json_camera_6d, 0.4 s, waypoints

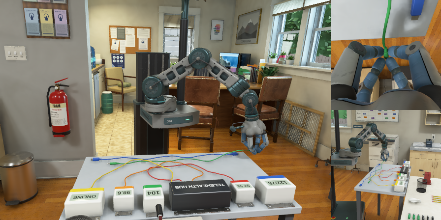R 437 192 1097, 21 94 27, 63 -35 69, 11, tips 0 -18 156, 18 0 157, 0 12 154, -14 0 154. Base. Camera 509, 3 -97 -26
{"arm": {"position": [0.437, 0.192, 1.097], "rotation": [-0.746, -0.024, 0.666, 0.631, -0.345, 0.694], "gripper": 0.011, "thumb": [0.000, -0.018, 0.156], "index": [0.018, 0.000, 0.157], "middle": [0.000, 0.012, 0.154], "ring": [-0.014, 0.000, 0.154]}, "base": [0.000, 0.000, 0.000]}

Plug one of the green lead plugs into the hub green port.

{"arm": {"position": [0.432, 0.179, 1.067], "rotation": [-0.548, -0.063, 0.834, 0.805, -0.312, 0.505], "gripper": 0.000, "thumb": [0.000, -0.014, 0.155], "index": [0.011, 0.000, 0.153], "middle": [0.000, 0.010, 0.154], "ring": [-0.012, 0.000, 0.154]}, "base": [0.000, 0.000, -0.001]}
